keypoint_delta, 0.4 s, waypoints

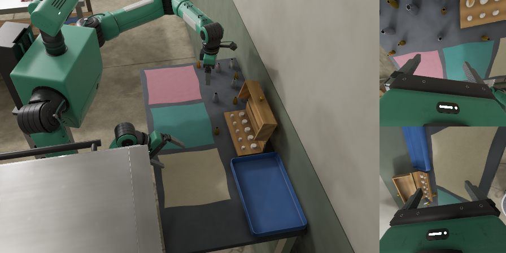R -74 1134 851, 71 69 12, -66 71 -25, 110. L 83 1085 1256, 0 100 0, -18 0 -98, 110. Base. Camera 2126, 0 75 66, 100 0 0

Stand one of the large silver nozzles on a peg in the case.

R500500502500499499500499499 L500501502499499499499499499 B497502502
